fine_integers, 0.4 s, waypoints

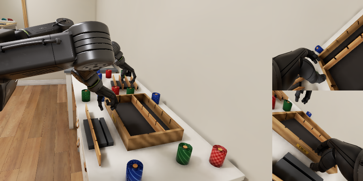R 467 -8 116, 2 2 -100, 100 0 2, 32, tips 13 17 105, 20 62 106, 5 62 106, -8 34 55, -18 33 48. L 634 208 159, 0 1 -100, -100 -1 0, 42, tips 13 -12 104, 20 -66 105, 6 -67 105, -8 -34 55, -18 -33 50. Base. Camera 301 -706 488, 37 86 -36, 93 -36 9
46718,-763,11602,22150,22258,421,3221,1280,1701,10453,1955,6191,10579,482,6175,10567,-848,3370,5518,-1824,3323,4835,63391,20814,15868,-22287,22007,109,4211,1260,-1179,10426,2018,-6647,10491,560,-6651,10515,-794,-3364,5494,-1763,-3284,4997,0,0,0

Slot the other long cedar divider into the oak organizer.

39607,-2519,8602,22272,22124,43,3331,1280,1709,10454,1953,6194,10577,475,6239,10551,-854,3399,5484,-1821,3322,4908,60346,20704,17868,-22350,22081,61,4209,1263,-1116,10429,2015,-6652,10488,559,-6609,10457,-794,-3364,5594,-1742,-3283,4944,8,-19,-1
